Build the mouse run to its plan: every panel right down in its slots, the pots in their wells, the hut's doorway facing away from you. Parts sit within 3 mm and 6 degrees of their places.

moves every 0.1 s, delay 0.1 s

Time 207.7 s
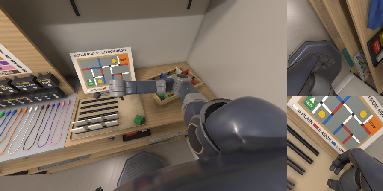C552 R458627337506600503470499595016t515531625i524563626m507562625r490540566l479539559e537588333 L437697217586514549531410470096t515512623i521394624m504394625r487393622l472396602e467628190 E475552

R446499465500502502500e439497491
R446499466500502502500e441495486
R446499466499501502500e443495480
R446499465499501502500e445493475
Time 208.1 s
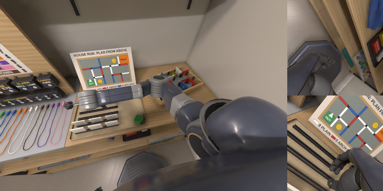C552 R434626322504600502473500596016t515531625i524563626m507562625r490540566l479539559e511586326 L437697217586514549531410470096t515512623i521394624m504394625r487393622l472396602e467628190 E475552

R446500465499502503500e447491470
R447500466499502503500e451491466
R452504469500501502500e457492464
R460509474500501502500e466494466
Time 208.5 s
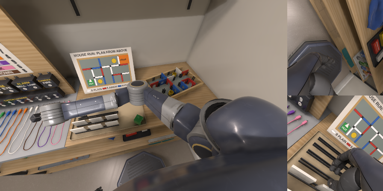C552 R411628307502600500476500597016t515531625i524563626m507562625r490540566l479539559e489583311 L437697217586514549531410470096t515512623i521394624m504394625r487393622l472396602e468628191 E475552

R474511483500501502500
R487510492
R496506498
hold
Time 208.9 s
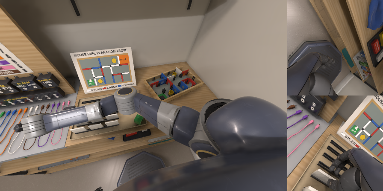C552 R403632302501600500477500597016t515531625i524563626m507562625r490540566l479539559e483582303 L437697217586514549531410470096t515512623i521394624m504394625r487393622l472396602e468628191 E475552

hold
hold
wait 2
R503500500
hold
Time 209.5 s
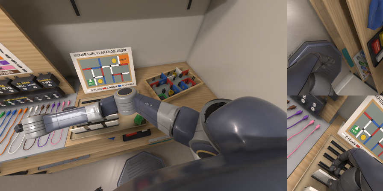C552 R403632302500600500476500597016t515531625i524563626m507562625r490540566l479539559e484582304 L437697217586514549531410470096t515512623i521394624m504394625r487393622l472396602e468628191 E475552

hold
hold
R501509500t500507500i500494500m500495500
R501518500
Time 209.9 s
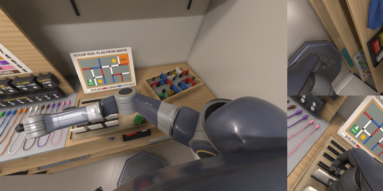C552 R403632302500600500476500597016t515531625i524562626m507562625r490540566l479539559e484583303 L437697217586514549531410470096t515512623i521394624m504394625r487393622l472396602e468628191 E475552

R501517499t500507499i500493499m500495500
R501510500t500507499i499493499m500495500
R502505500t500503500i499498500m500495500
Rt500502499m500499499
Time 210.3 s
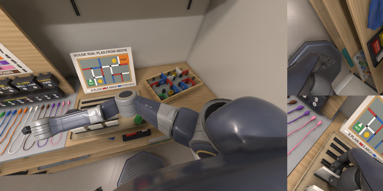C552 R403639302500600500476500597003t515538625i524555626m507556626r490540566l479539559e484586302 L437697217586514549531410470096t515512623i521394624m504394625r487393622l472396602e468628191 E475552

Rt501503498r500500499l500500499
R501499500i500499499
R501491500t500503499r500500498
R501480499l500500499
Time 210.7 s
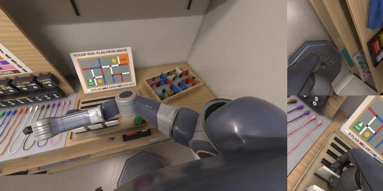C552 R403639303500600500476500597004t515538624i524556626m507556625r490540565l479539558e484585303 L437697217586514549531410470096t515512623i521394624m504394625r487393622l472396602e468628191 E475552

R501465499
R503455500e498478508
R510460504500497500500
R520473510500493500500
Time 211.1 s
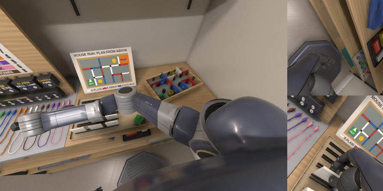C552 R404623303500600500476500597004t515538624i524556625m507556625r490540564l479539558e484578307 L437697217586514549531410470096t515512623i521394624m504394625r487393622l472396602e468628191 E475552

R534486519500487500500
R547496527500481500500e554512545
R555500530499478500500e567512545
R558500531499478500500e574512537
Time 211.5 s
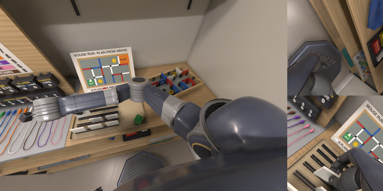C552 R420618312500600500455499589004t515538624i524556625m507556625r490540564l479539558e506582325 L437697217586514549531410470096t515512623i521394624m504394625r487393622l472396602e468628191 E475552

R559499530500477500500e579512527
R558499531500477499500e581510517
R558500531500477499500e583508507
R558500532500477500500e582507497
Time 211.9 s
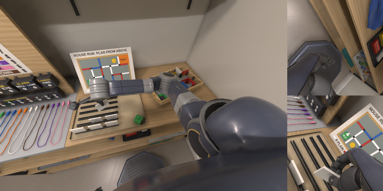C552 R444618326500600500427500568004t515538624i524556625m507556625r490540564l479539558e541587333 L437697217586514549531410470096t515512623i521394624m504394625r487393622l472396602e467628190 E475552

R559499532500477500500e578505488
R559499532500477500500e569504480
R558499532500477500500e559503476
R558500533500477499500e547500477
